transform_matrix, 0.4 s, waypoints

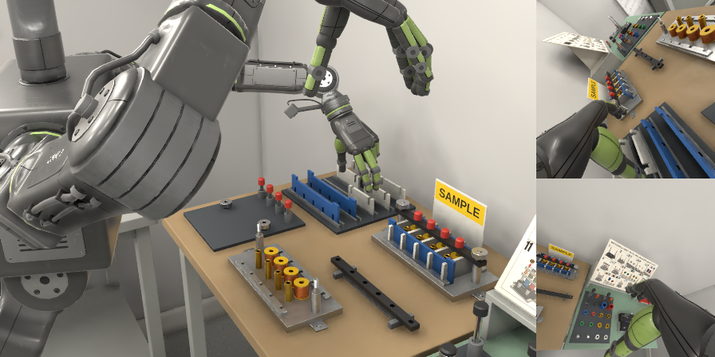R 425 -219 1334, 0 0 -100, 100 0 0, 96, tips 15 -12 123, 21 106 124, 4 106 125, -13 107 122, -28 104 102. L 564 341 946, 17 6 -98, -37 93 -1, 96, tips 15 10 123, 24 -103 125, 7 -104 126, -10 -40 66, -21 -39 59. Base. Camera 251 -884 1542, 8 90 -43, 99 -11 -3
right matrix: 0.001 1.000 -0.001 0.425 1.000 -0.001 -0.001 -0.219 -0.001 -0.001 -1.000 1.334; gripper: 0.096; thumb: 0.015 -0.012 0.123; index: 0.021 0.106 0.124; middle: 0.004 0.106 0.125; ring: -0.013 0.107 0.122; little: -0.028 0.104 0.102
left matrix: -0.913 -0.369 0.174 0.564 -0.363 0.930 0.063 0.341 -0.185 -0.005 -0.983 0.946; gripper: 0.096; thumb: 0.015 0.010 0.123; index: 0.024 -0.103 0.125; middle: 0.007 -0.104 0.126; ring: -0.010 -0.040 0.066; little: -0.021 -0.039 0.059
base: 0.000 0.000 0.000

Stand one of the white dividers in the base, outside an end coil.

right matrix: 0.002 1.000 -0.001 0.424 1.000 -0.002 -0.001 -0.220 -0.001 -0.001 -1.000 1.334
left matrix: -0.910 -0.374 0.179 0.575 -0.368 0.927 0.069 0.359 -0.191 -0.003 -0.982 0.924; thumb: 0.015 0.010 0.124; middle: 0.006 -0.104 0.126; little: -0.021 -0.039 0.060
